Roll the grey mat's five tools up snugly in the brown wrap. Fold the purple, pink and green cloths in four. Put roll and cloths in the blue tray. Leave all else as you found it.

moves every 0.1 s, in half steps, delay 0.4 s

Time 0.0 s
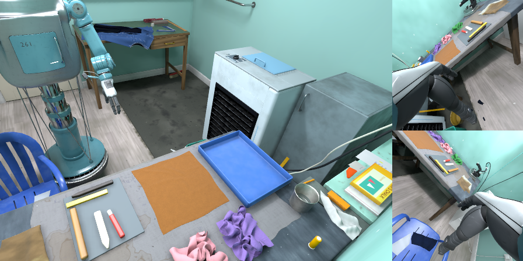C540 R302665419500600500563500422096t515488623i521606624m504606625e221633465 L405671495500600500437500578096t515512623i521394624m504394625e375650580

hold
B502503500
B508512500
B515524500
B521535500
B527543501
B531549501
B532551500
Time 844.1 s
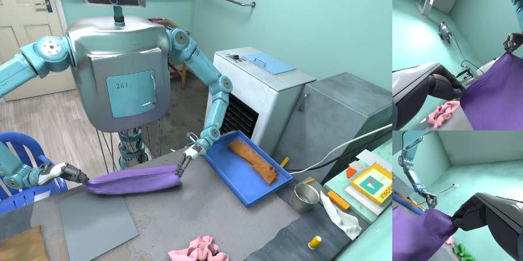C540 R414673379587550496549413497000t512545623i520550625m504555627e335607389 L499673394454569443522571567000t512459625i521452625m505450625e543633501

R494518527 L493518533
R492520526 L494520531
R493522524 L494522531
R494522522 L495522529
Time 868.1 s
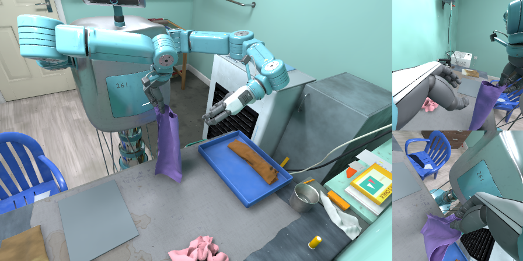C540 R479612411531594488434531569000t514538625i522548625m506548626e416550384 L520599393435571528539500592040t515480624i521426625m504425625e551570471

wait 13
L485500498497508496500
L471500495497514494500
L460498494496518491500
L456498493494520490500
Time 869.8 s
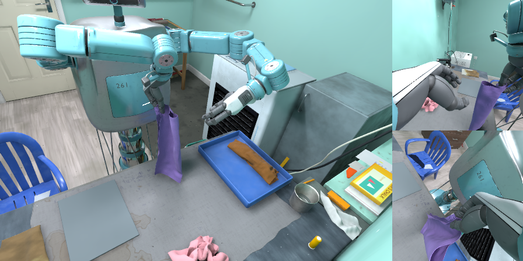C540 R479612411532594488434531569000t514538625i522548625m506548626e416550384 L520599393435571528539500592040t515480624i521426625m504425625e551570472

L453500494494522490500
L454502497496522491500
L454502500495520493500
L455504502494516494500
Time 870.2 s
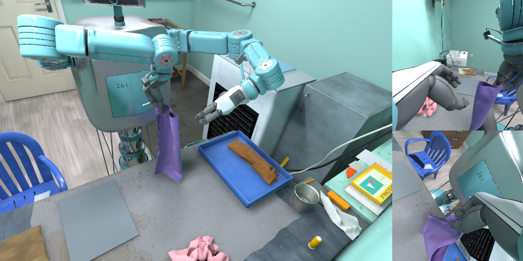C540 R479612411531594488434531569000t514538625i522548625m506548626e416550384 L514599393442575532548500588040t515480624i521426625m504425625e549569468

L455506507494514494500
L457506510496512495500
L464508512497508496500
L470510513499504497500
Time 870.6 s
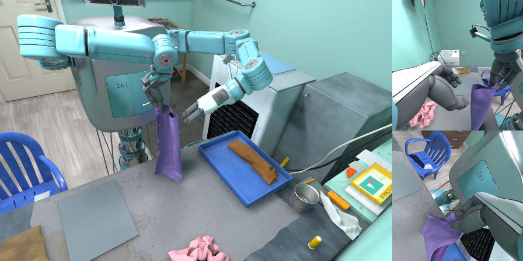C540 R479612411531594488434531569000t514538625i522548625m506548626e416550384 L505600392452579537561500579040t515480624i521426625m504425625e545568463

L479512513
L487514511
L491518508499500502500
L492520507
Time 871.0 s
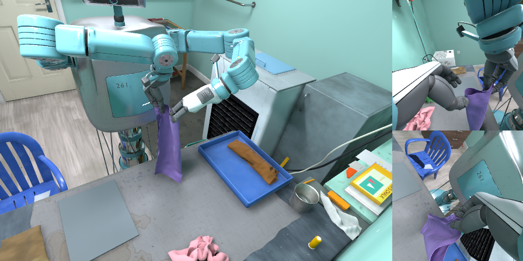C540 R479612411531594488434531569000t514538625i522548625m506548626e416550384 L497602394457582539567500575040t515480624i521426625m504425625e544567463

L492518507
L493518508
L492520509e503498504
L493518508e503498504
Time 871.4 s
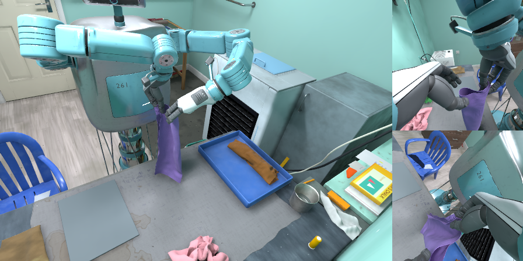C540 R479612411532594488434531569000t514538625i522548625m506548626e416550384 L494605397458582539567500574040t515480624i521426625m504425625e546567464

L495510504
L499504502
hold
Lt500497500i500502500m500502500
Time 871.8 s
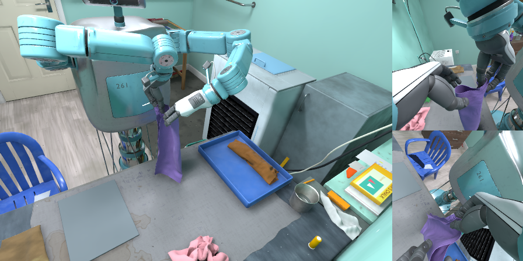C540 R479612411532594488434531569000t514538625i522548625m506548626e416550384 L492609398457582539567500574040t515480624i521426625m504425625e547568465

Lm500501500
Lt501490498i500506499m500503499
Lt500499500i500501500m500500501
Lt500494499i500504500m500503500
Lt499502501i500500501m500501500
